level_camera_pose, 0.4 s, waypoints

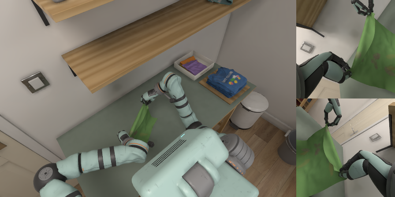R -60 730 544, -24 96 13, -95 -20 -23, 0, tips 11 31 105, 16 39 104, 4 40 105. L -167 751 341, -24 96 13, 55 24 -80, 0, tips 14 -34 102, 18 -46 104, 3 -47 104. Base. Camera 1720, -5 78 62, 100 7 0
R485683386476596513405480477000t500500500i500500500m500500500 L458688335476596513555524420000t500500500i500500500m500500500 B500500500

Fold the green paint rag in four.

R478689390474595515405478477000t504517494i500492496m500496498 L452694339474595514554527421000t500495498i499505498m500501499
